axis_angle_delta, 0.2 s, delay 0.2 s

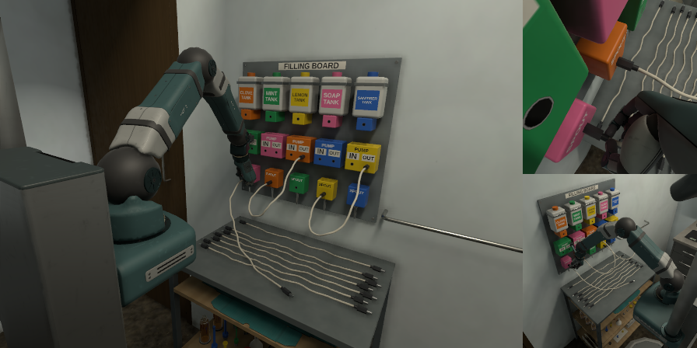R 692 187 218, 41 64 -65, 0 -71 -70, 0, tips 12 37 106, 19 52 109, 6 45 63. Base. Camera -251 -489 591, 82 50 -28, 53 -85 3

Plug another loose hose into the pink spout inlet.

position: 0.0 0.0 0.0; rotation: 0.47 -0.44 0.76 0.1; gripper: 0.4; thumb: 0.6 -0.5 0.0; index: -0.1 1.0 -0.1; middle: 0.0 -0.2 1.1
base: 0.0 0.0 0.0
